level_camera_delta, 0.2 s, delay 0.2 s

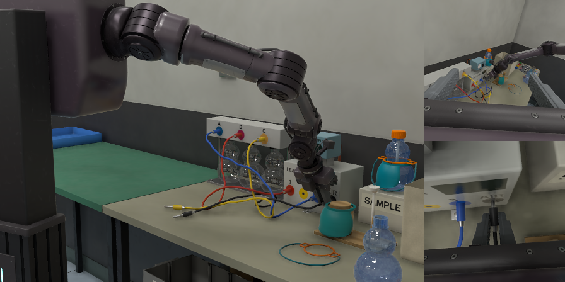R 324 466 1554, 38 86 34, 67 0 -74, 13. L -283 43 1775, 95 7 -32, -31 -13 -94, 110. Base. Camera 522, 0 18 98, 100 0 0

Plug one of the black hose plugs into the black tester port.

R518498517501500498488 L500500501500500500500 B500500499
